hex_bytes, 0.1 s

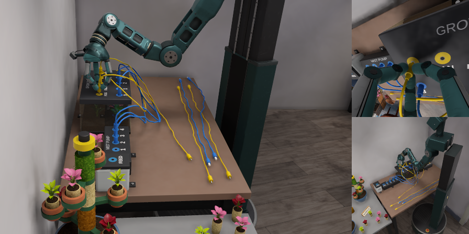R -241 568 1325, 14 94 -30, 67 13 73, 8, tips 0 -13 151, 10 6 150, -11 6 150. Base. Camera 1529, 4 45 89, 100 -8 0

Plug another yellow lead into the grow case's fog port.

80880381F7FA811800EF7800800800800800800800800800800800800
